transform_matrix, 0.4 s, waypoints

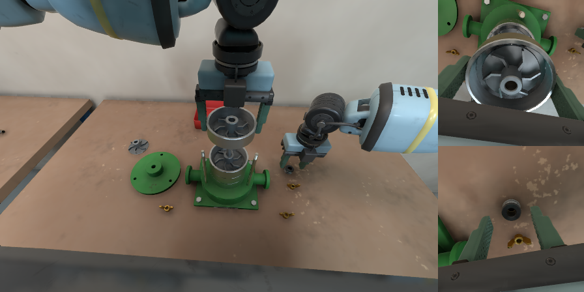R 494 -215 44, 0 0 -100, 0 -100 0, 52. L 441 -5 253, -1 0 -100, 0 -100 0, 102. Base. Camera 192 5 482, 64 4 -77, 6 -100 0
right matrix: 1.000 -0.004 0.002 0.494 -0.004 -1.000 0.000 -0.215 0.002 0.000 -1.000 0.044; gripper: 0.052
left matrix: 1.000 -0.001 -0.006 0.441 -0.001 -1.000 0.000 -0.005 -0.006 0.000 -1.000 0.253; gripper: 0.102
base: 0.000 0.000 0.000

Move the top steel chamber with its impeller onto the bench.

right matrix: 1.000 -0.004 0.002 0.494 -0.004 -1.000 0.001 -0.216 0.002 -0.001 -1.000 0.045
left matrix: 1.000 0.001 0.001 0.441 0.001 -1.000 0.002 -0.005 0.001 -0.002 -1.000 0.261; gripper: 0.084
